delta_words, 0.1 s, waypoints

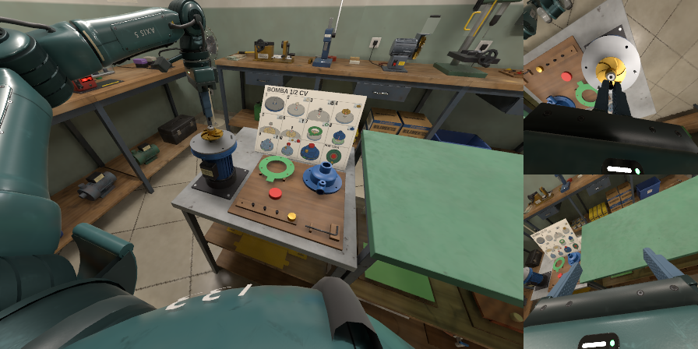R 535 15 -84, 26 50 82, 92 14 -38, 110. L -163 215 514, 0 100 0, -50 0 86, 9. Base. Head 20 42. Camera 498, 0 67 74, 100 0 0

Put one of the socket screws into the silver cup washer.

R right 0 L down 6 near 1 tipaway 0 close 8 B500500500 E495499
